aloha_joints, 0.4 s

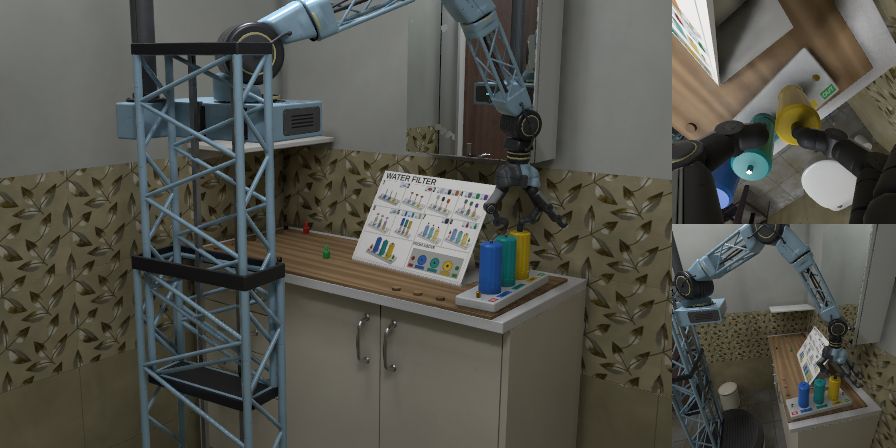R joints 38 62 6 88 -3 29 18, 681 -392 1041, 5 4 -100, 64 -77 0, 27, tips 0 -28 157, 30 125 157, 0 23 156, -30 125 157. Torso joints 856. Base. Camera -1356 -1179 1493, 81 54 -20, 56 -83 0
[0.662, 1.082, 0.108, 1.537, -0.060, 0.506, 0.316, 0.18, 0.000, -0.028, 0.157, 0.030, 0.125, 0.157, 0.000, 0.023, 0.156, -0.030, 0.125, 0.157, 0.856, 0.000, 0.000, 0.000]

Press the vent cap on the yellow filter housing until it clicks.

[0.662, 1.123, 0.107, 1.507, -0.059, 0.505, 0.311, 0.21, 0.000, -0.028, 0.158, 0.030, 0.125, 0.157, 0.000, 0.027, 0.162, -0.030, 0.125, 0.157, 0.855, 0.000, 0.000, 0.000]
